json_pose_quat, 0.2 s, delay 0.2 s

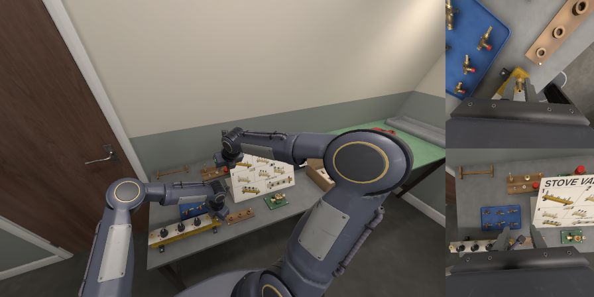R 497 -201 312, 39 1 -92, 1 -100 0, 42. L 405 -129 60, 0 1 -100, -85 -53 0, 19. Base. Head -20 39. Camera 53 -31 798, 73 -27 -62, -34 -94 0
{"right": {"position": [0.497, -0.201, 0.312], "rotation": [0.002, -0.980, -0.003, -0.199], "gripper": 0.042}, "left": {"position": [0.405, -0.129, 0.060], "rotation": [0.003, -0.874, 0.485, 0.002], "gripper": 0.019}, "base": [0.000, 0.000, 0.000], "head": [-0.348, 0.673]}

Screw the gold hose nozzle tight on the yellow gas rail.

{"left": {"position": [0.406, -0.130, 0.059], "rotation": [0.000, -0.561, 0.828, 0.000], "gripper": 0.000}, "head": [-0.347, 0.673]}
